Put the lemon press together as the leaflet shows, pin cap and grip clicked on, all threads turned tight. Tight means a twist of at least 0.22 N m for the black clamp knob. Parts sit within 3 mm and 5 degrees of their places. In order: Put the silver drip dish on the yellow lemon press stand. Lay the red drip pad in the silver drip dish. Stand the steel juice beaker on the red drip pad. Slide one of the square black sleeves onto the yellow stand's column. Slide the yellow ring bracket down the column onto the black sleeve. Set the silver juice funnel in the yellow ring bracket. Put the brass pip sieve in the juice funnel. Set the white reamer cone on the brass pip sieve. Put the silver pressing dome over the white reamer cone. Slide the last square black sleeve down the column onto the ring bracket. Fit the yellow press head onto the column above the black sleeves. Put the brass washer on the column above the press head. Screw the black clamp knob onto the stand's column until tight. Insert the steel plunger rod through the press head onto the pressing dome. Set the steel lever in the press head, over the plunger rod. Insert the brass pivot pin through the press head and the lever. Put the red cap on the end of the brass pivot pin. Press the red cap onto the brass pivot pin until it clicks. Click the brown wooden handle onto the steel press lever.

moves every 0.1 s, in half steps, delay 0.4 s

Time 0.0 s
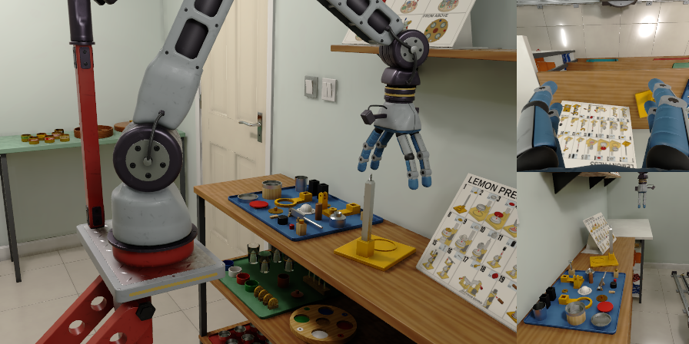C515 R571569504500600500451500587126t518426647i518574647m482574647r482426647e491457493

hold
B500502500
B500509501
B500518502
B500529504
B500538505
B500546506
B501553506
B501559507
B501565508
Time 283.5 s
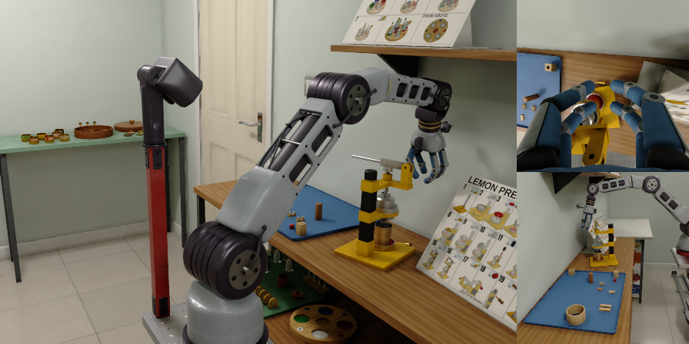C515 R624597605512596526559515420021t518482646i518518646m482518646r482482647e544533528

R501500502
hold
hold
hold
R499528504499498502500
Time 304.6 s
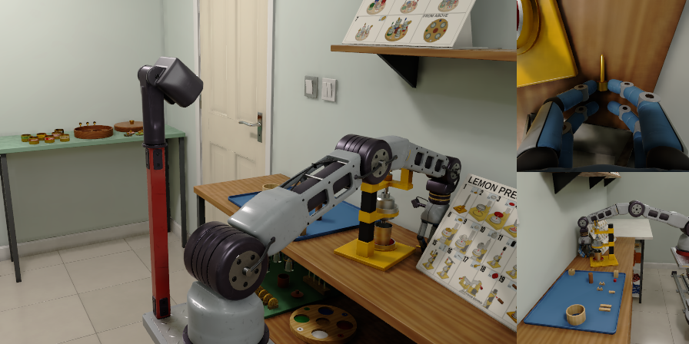C515 R634653600500600501580499559013t518485647i518514647m482514647r482486647e563570541

Rt500503499i500495498m500496498r500503498
Rt500509497i500487495m500489495r500510495
Rt500513495i500480492m500483491r500517491
Rt500514494i500480491m500482490r500518490
hold
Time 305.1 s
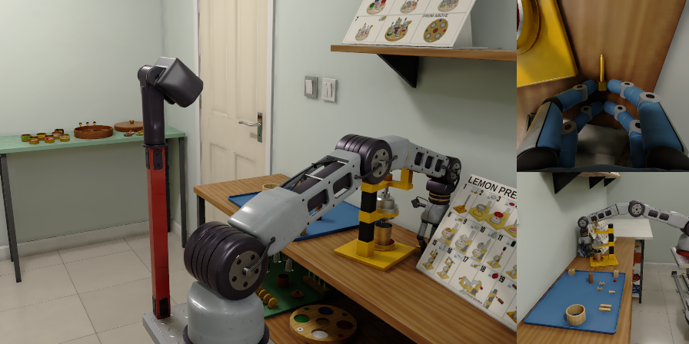C515 R634653600500600501580499559015t518483647i518515647m482507647r482493647e563570541

Rr500517491
Rm500483491
hold
hold
R500494500
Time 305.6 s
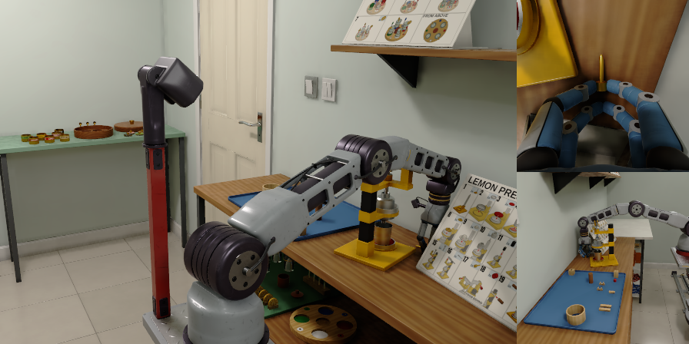C515 R634654600500600501580499559010t518485646i518512646m482505645r482495645e563570541

R500488500
R500482500
R500482500
hold
hold
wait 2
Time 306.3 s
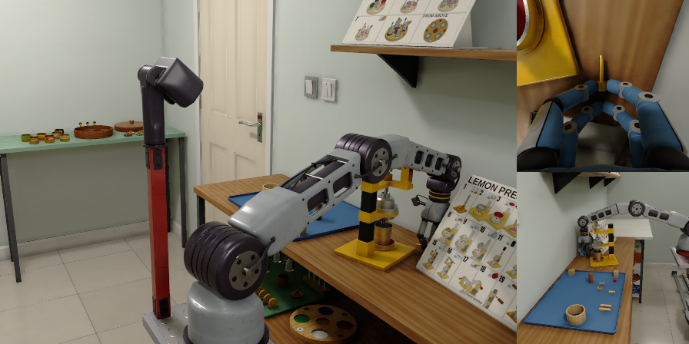C515 R634652600500600501580499559010t518485646i518512646m482505645r482495645e563569541

R500478500
R498458499
R498444499
R496448499
R498446499
R497446497
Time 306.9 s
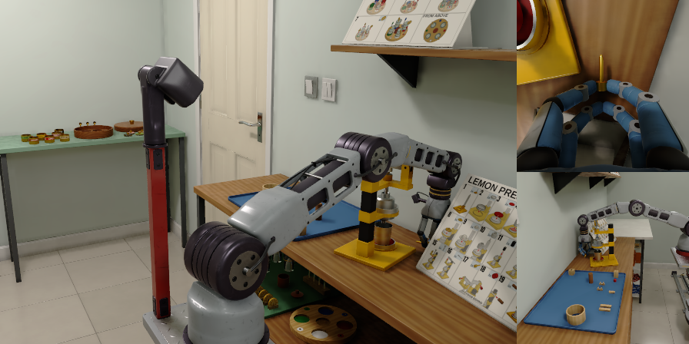C515 R634648600500600501580499559010t518485646i518512646m482505645r482495645e562569541

R497452497
R498454499
R498472501
hold
R500500500
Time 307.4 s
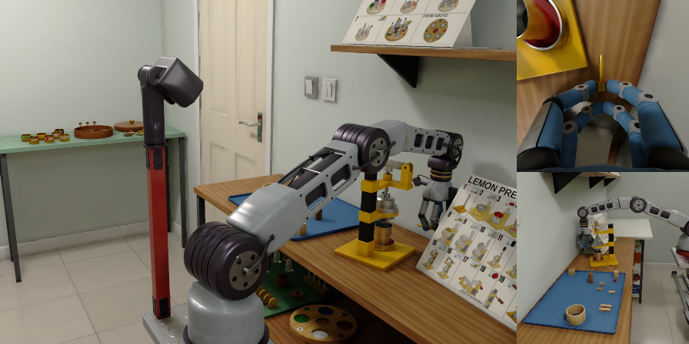C515 R633635600500600501580499559010t518485646i518512646m482505645r482495645e561563539

hold
hold
B500502500
B500509500
B500520500
R498500501 B500533500
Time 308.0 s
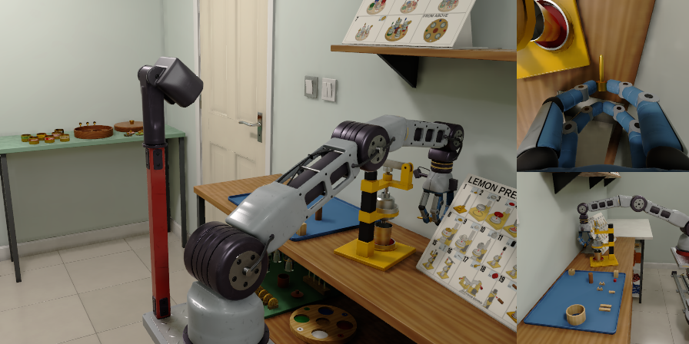C515 R633630600500600501580499559010t518485646i518512646m482505645r482495645e560562539

B500543500
B500552500
B499559500
B499566500
B500570501
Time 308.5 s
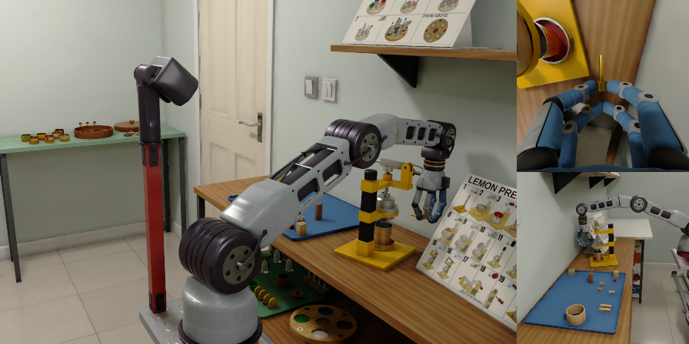C515 R628630607500600501580499559010t518485646i518512646m482505645r482495645e557561545

B501572501
B500573500
B500572500
B500569500
B500564501
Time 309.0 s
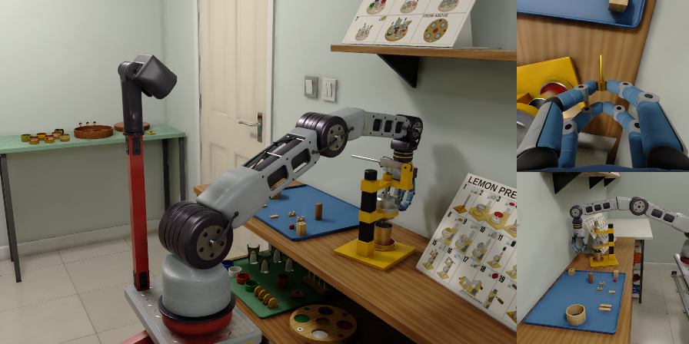C515 R612630635500600501580499560010t518485646i518512646m482505645r482495645e541561571

B500558500
B500551500
B500541500
B500531500
B500519500
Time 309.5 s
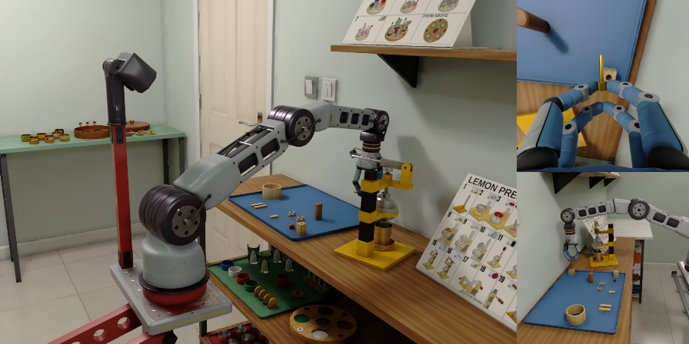C515 R595630665500600501580499560010t518485646i518512646m482505645r482495645e524561602

B500509500
hold
hold
hold
hold
